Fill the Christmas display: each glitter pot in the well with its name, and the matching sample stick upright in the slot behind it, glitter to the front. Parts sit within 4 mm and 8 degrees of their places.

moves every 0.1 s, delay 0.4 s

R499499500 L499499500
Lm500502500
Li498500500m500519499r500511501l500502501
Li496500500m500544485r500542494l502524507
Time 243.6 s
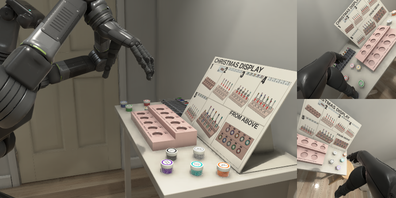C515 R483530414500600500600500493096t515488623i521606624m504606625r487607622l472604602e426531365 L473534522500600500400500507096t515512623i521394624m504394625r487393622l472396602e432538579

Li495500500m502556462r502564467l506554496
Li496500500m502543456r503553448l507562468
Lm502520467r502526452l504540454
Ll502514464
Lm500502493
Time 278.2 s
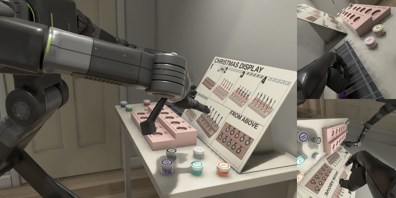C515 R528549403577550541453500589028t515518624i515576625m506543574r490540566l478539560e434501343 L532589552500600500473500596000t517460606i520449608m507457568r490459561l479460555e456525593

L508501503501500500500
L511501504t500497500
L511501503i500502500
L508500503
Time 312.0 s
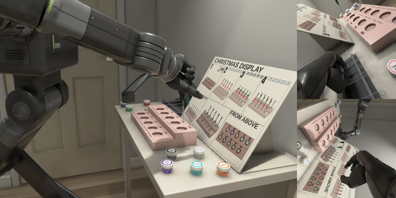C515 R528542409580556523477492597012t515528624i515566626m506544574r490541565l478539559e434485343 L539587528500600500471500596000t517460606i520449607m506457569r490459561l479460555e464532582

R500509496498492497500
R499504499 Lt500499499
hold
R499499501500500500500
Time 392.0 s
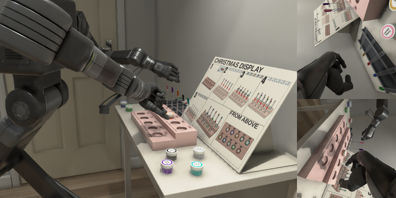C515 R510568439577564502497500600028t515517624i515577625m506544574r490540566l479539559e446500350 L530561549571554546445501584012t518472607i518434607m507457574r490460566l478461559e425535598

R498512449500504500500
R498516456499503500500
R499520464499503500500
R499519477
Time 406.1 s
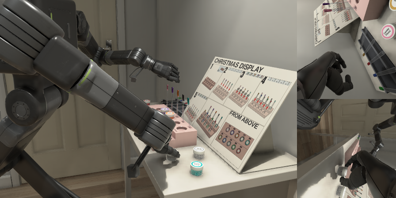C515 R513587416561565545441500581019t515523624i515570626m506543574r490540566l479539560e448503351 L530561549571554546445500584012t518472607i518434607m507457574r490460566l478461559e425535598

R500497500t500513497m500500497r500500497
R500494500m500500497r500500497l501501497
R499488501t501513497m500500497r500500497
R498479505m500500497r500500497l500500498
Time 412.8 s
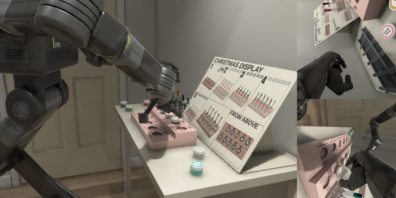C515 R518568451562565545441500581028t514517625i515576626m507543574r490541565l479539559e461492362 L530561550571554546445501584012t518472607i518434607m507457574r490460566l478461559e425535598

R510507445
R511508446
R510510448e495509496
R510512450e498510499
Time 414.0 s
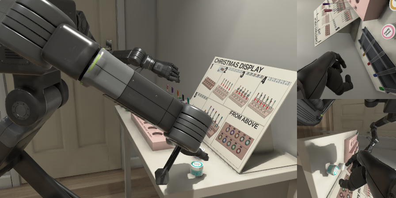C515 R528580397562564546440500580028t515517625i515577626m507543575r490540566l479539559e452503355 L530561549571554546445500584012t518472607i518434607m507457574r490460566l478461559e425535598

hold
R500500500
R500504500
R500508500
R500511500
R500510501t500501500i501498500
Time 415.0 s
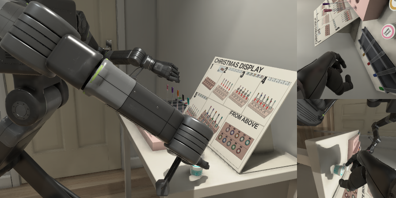C515 R528585397562564545441500580028t515517625i515577626m507543575r490540566l479539559e454507357 L530561549571554546445500584012t518472607i518434607m507457574r490460566l478461559e425535598

Rt500502500i500497500
Rt500505500i500494500
Rt500506500
Rt500505500i500494500
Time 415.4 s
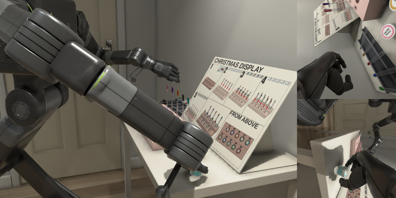C515 R528587397562564545441500580026t515519625i515574626m507544574r490540567l479539559e454508357 L530561549571554546445500584012t518472607i518434607m507457574r490460566l478461559e425535598

Rt500501500i500498500
Rt500505499i501493499m500500499r500500499
Rt501510498i502489497m500500497r500500497l500500498
Rt501513497i502486496l501500497
Rt501513497m500500497r500500497
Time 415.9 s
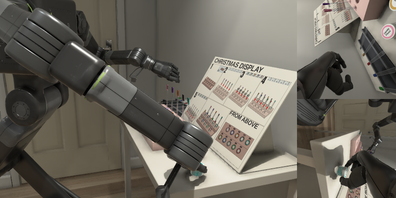C515 R528587397562564545441500580019t515523625i515569626m507544574r490540567l479539559e454508357 L530561549571554546445500584012t518472607i518434607m507457574r490460566l478461559e425535598

R500495500t501515497i501487497m500500497r500500497l501501497
R499490501m500500497r500500497
R499483505m500500497r500500497l500500498
R498478511m500500497r500500497l500500498
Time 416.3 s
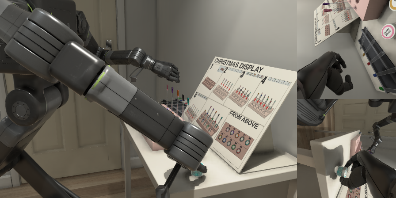C515 R528587397562564545441500580017t515523625i516567625m507544572r490540564l479539557e454508357 L530561549571554546445500584012t518472607i518434607m507457574r490460566l478461559e425535598

R497475523
R496475535i502486496m500500497r500501497l500501498
R495478546500500501500e502481500
R494479552m500500497l500501498e505481503
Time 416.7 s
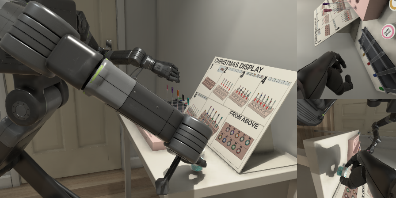C515 R528581399562564545441501580017t515524625i515568626m507544568r490540560l479540554e452504355 L530561549571554546445500584012t518472607i518434607m507457574r490460566l478461559e425535598

R493481556501500500500e510484507
R493483555m500501498r499501499l500501499e510488508
R494487551
R496492546
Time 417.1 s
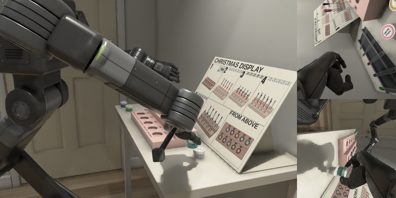C515 R526573413562565545441500581017t515524625i515568625m507544565r490541558l479541552e452498354 L530561549571554546445500584012t518472607i518434607m507457574r490460566l478461559e425535598

R498503535r500502499
R500511522
R500514511
R500511503
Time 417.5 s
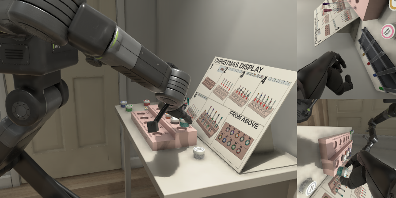C515 R523567438562564545441500581018t515524625i515567625m507545563r490541557l478542551e458492359 L530561549571554546445500584012t518472607i518434607m507457574r490460566l478461559e425535598

R499507500
hold
hold
hold
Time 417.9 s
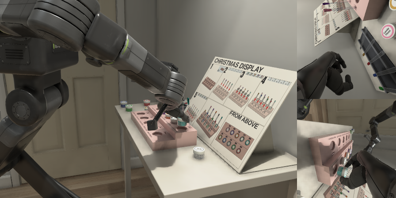C515 R524572444562564545441500581018t515524625i515567625m507545563r490543556l478542551e461496362 L530561549571554546445500584012t518472607i518434607m507457574r490460566l478461559e425535598

R499500499
R499501500
R499503500
R499504500
R499505500
R500504500
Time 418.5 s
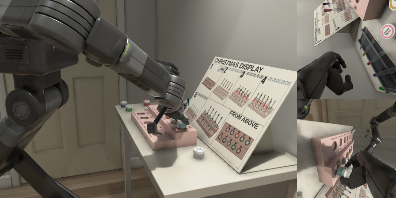C515 R523573444562564545441500581018t515524625i515567625m507545563r490543556l478542551e461497363 L530561550571554546445500584012t518472607i518434607m507457574r490460566l478461559e425535598

R500504499
R500504499
R499504499
hold
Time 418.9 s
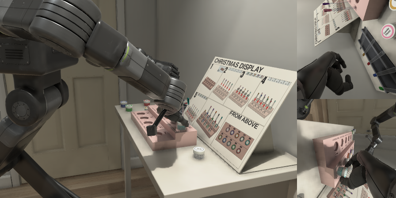C515 R523575445562564545441500581018t515524625i515567625m507545563r490543556l478542551e462499363 L530561549571554546445500584012t518472607i518434607m507457574r490460566l478461559e425535598

hold
R500499500
hold
hold
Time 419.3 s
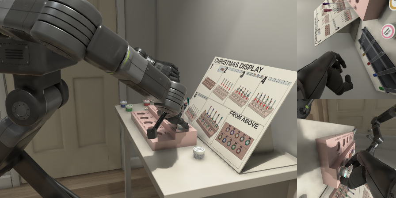C515 R523577445562564546441500581018t515524625i515568625m507545563r490543556l478542551e462500363 L530561549571554546445500584012t518472607i518434607m507457574r490460566l478461559e425535598

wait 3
Lt500501501i500499502
Lt500507509i498491511
R499499499 Lt500520517i497476517
Lt499531516i498468514
Lt498529509i500474506
Lt499522500
Lt498511498i500493498
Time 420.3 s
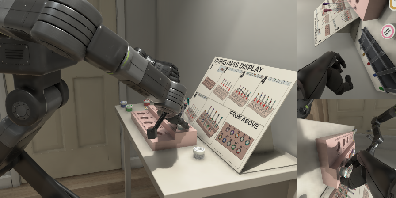C515 R523577445562564545441500581018t515524625i515568625m507545563r490543556l478542551e462500363 L530561549571554546445500584015t518474609i517432611m507457574r490460566l478461559e425535598

Li500496499
hold
hold
hold
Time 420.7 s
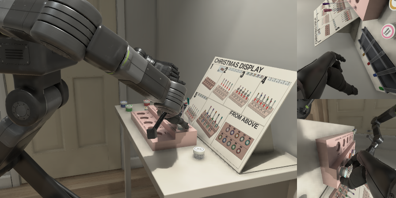C515 R523577445562564545441500581018t515524625i515568625m507545563r490543556l478542551e462500363 L530561549571554546445500584065t516507625i515398625m507457574r490460566l478461559e425535598

hold
Rt501507499i501493499 L498494499500501501500t500490502i500505502
Rt499500500i500499500 L496490498499503503500t500484502i500511502
Rt500499500i500501500 L492488494498506505500t500485501i500511501
Rt500498500i500501500 L486491490498508507500t500489500i500512500
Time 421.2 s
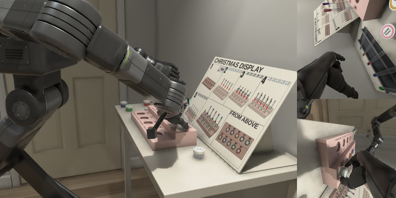C515 R523577444562564545441500581018t515524625i515568625m507545563r490543556l478542551e462500363 L530561549571554546445500584072t515512623i515394624m507457574r490460566l478461559e425535598

R498495499t500498500i500502500 L480499486497509509500t500491500i500511500
R497489497t500498500i500503500 L475507482496510510500t500488500i500512500
R495480492500501499500t500496500i500505500m500499504r500498503l500499503 L472515480496512511500t500489500i500512500
R494473487501502498500t500498500m500499506r500497504 L471520480496513512500t500498500i500502500
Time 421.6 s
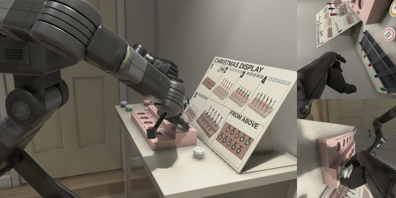C515 R523577445562564545441500581020t514522625i515569626m507545563r490543556l478542551e462500363 L528558548570558541450499587051t515497625i515406626m507457574r490460566l478461559e426529601

R496467478502503497500t501499500r500499505l501498506 L473523481496513512500t500494499i500506500m500500498r500500498l501500498
R499466471502503497500m499500506r500499503 L476525483496512512500t500499500i500503500m500500501r501500500l501500500
R503467464502503497500m499500505l500500503 L480527486496512511500t500498500r500500501
R506469460502504496500m500499505r500500502l500500502 L485528489496511510500t500497500i500505500m500500501r500500501l500500501
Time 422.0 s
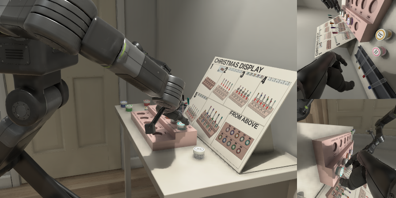C515 R522569442563563545442500581025t514519625i515574626m507544566r490541558l478541553e458495359 L516564539565572525467497594031t515485625i515420625m507457574r490460566l478461559e427515607

R508471457503504496500m500500502r500500502l500500502 L491524493497509508500t500500499i499501500
R509474457503504496500m500500502l501499502 L495516496498506506500t500500499
R509477457502504496500r500500502 L498508499t500502500i500498500
R508482460502503496500r500500502e483497491
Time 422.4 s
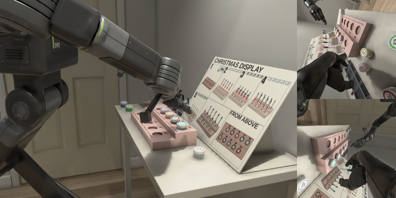C515 R522557430568559544445501584026t515519625i515575626m506544572r490540562l478540557e451490353 L508574533557581512482498598028t515483625i515423625m506457574r490460566l479461559e428512607

R507493467502503497500r500500502e491501495
R505503476502503498500
R503509485501502498500r500500501
R502508492
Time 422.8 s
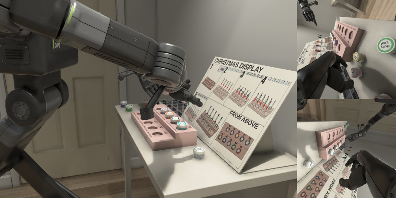C515 R527546410574553542451501587026t515519625i515575626m506543574r490540564l479539559e439487345 L506581531552585506489500599028t515483624i515424625m507457574r490460566l479461559e430514606

R500505498
hold
hold
hold
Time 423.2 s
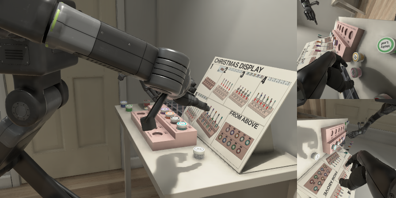C515 R528548403576550540453500588026t515519625i515575626m506543574r490540566l479539559e438490345 L506581531552585506489500599029t515483624i515423626m507457574r490460566l479461559e430514606

R500500500
L500500499
L500504499
R500499500 L500508500
L500511500
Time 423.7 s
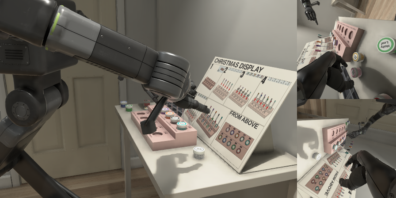C515 R528549403576550540453500588026t515519625i515575626m506543574r490540566l479539559e438490345 L506581531552585506489500599029t515483624i515423626m507457574r490460566l479461559e430514606

L499511500t500499500i500501500
L499508500t500494499i500505499r500500499
L500505500t500498500i500502500r499500500
L500502500t500495500i500504500r500500499
